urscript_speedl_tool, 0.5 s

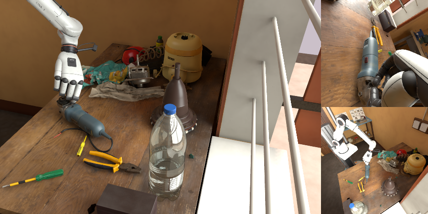R -356 684 1032, -28 95 -12, 40 0 -92, 0, tips 24 54 154, 26 80 157, 9 61 102, -14 56 88, -30 55 80. Base. Camera 1511, 2 56 83, 100 -3 0

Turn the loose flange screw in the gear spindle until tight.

speedl(in_tool([0.000, 0.000, 0.001, 0.00, 0.00, -0.04]), a=5)
rq_move(255)
set_thumb([0.002, 0.003, 0.000])
set_index([0.000, -0.005, 0.000])
set_middle([-0.002, 0.000, 0.007])
set_ring([0.000, 0.003, 0.011])
set_little([-0.002, 0.000, 0.008])
set_base([0.000, 0.000, 0.000])
